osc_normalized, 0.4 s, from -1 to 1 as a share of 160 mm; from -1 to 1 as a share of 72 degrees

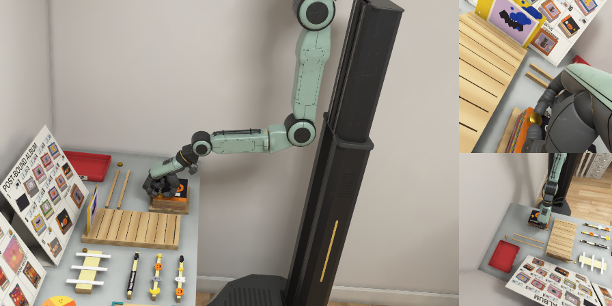R 506 9 49, 3 0 -100, 99 -10 3, 7, tips 22 37 128, 24 72 130, 8 54 76, -13 52 67. Base. Camera 450 1597 1071, -10 -88 -46, -99 5 12

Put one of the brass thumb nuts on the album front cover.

[-0.008, -0.001, 0.000, 0.005, -0.001, -0.242, 1.00, 0.000, 0.000, 0.000, 0.000, 0.000, 0.000, 0.000, 0.000, 0.000, 0.000, 0.000, 0.000, 0.000, 0.000, 0.000]
